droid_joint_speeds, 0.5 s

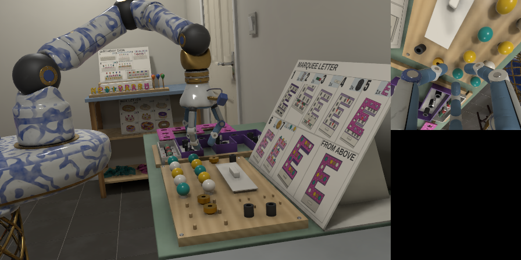R joints -20 62 -81 117 68 72 113, 379 -238 68, 0 2 -100, -91 42 1, 34, tips 0 -25 147, 22 13 147, -22 12 146. Torso joints 516. Base. Camera -128 -1035 304, 51 83 -21, 84 -54 -7

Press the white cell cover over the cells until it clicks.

[0.65, 0.17, 0.18, -0.55, 0.04, 0.07, -0.09, 0.76, 0.000, 0.000, 0.000, 0.000, 0.000, 0.000, 0.000, 0.000, 0.000, -0.001, 0.000, 0.000, 0.000]
